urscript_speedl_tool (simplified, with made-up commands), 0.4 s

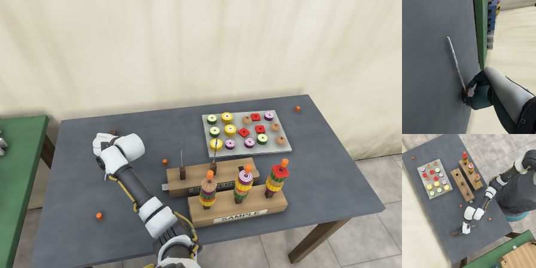R -309 776 590, -7 70 71, -99 0 -10, 5, tips 15 32 125, 16 62 126, 6 44 74, -10 40 66, -21 39 59. Base. Camera 791, 3 76 65, 100 -4 0

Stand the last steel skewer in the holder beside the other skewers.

speedl(in_tool([-0.004, 0.000, -0.004, 0.00, 0.00, 0.00]), a=5)
rq_move(255)
set_thumb([0.006, 0.059, -0.031])
set_index([0.012, -0.059, -0.031])
set_middle([0.000, 0.000, -0.011])
set_ring([0.000, 0.000, -0.011])
set_little([-0.001, 0.000, -0.008])
set_base([0.000, 0.000, 0.000])
